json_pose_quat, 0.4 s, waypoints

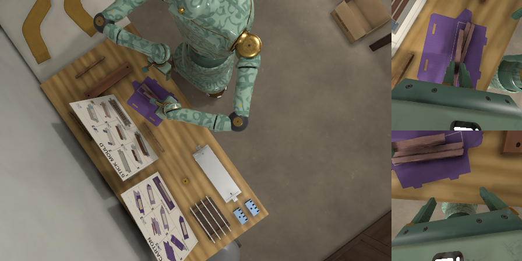R 370 -60 63, 21 -1 -98, 0 -100 1, 104. L 498 47 66, 1 -51 -86, -100 0 -1, 12. Base. Camera 559 317 1528, -5 -3 -100, -62 78 1
{"right": {"position": [0.370, -0.060, 0.063], "rotation": [0.005, 0.994, 0.001, 0.106], "gripper": 0.104}, "left": {"position": [0.498, 0.047, 0.066], "rotation": [0.183, 0.681, -0.683, 0.193], "gripper": 0.012}, "base": [0.000, 0.000, 0.000]}

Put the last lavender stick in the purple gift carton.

{"right": {"rotation": [0.004, 0.994, 0.001, 0.105]}, "left": {"position": [0.499, 0.022, 0.041], "rotation": [0.182, 0.681, -0.682, 0.193], "gripper": 0.000}}
